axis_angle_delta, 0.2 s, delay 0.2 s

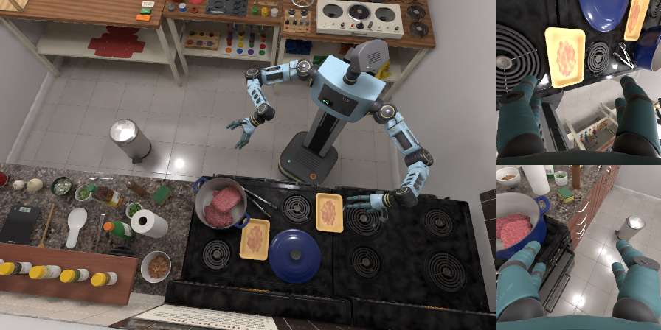R 577 -329 245, 64 -42 -64, -54 -84 2, 105, tips 19 -61 131, 19 60 131, -19 60 131, -19 -60 131. L 523 370 240, 26 -45 -86, 43 -74 52, 112, tips 18 66 131, 19 -66 131, -19 -66 131, -19 66 131. Base. Camera 1058 110 1490, -29 -22 -93, -58 81 -1

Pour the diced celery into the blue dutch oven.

right position: 0.1 -0.2 -0.1; rotation: 0.89 0.43 0.14 0.2; gripper: 10.5; thumb: 0.0 0.1 0.1; index: 0.0 0.0 0.0; middle: 0.0 0.0 0.0; ring: 0.0 0.0 0.0
left position: 0.1 -0.2 0.0; rotation: 0.89 0.45 0.02 0.2; gripper: 11.1; index: 0.0 0.0 0.0; middle: 0.0 0.0 0.0; ring: 0.0 0.0 0.0
base: 2.6 -3.6 0.0
